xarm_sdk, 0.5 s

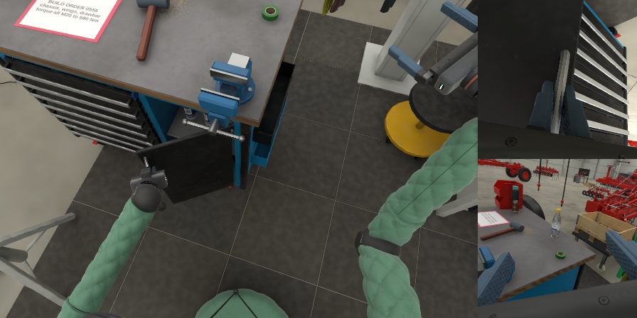R 780 -92 1342, 62 78 -7, 74 -56 37, 110. L 520 519 750, 60 40 -69, -56 83 0, 12. Camera 241 92 1771, 38 13 -92, 32 -95 0
right.set_servo_cartesian([779.7, -92.2, 1342.3, 101.1, -68.0, 130.9])
right.set_gripper_position(850)
left.set_servo_cartesian([519.6, 519.0, 749.9, 180.0, 46.5, -146.2])
left.set_gripper_position(92)

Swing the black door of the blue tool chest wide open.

right.set_servo_cartesian([779.7, -91.5, 1342.5, 101.0, -67.9, 131.0])
left.set_servo_cartesian([445.4, 415.5, 746.3, 179.8, 46.0, -138.1])
left.set_gripper_position(0)
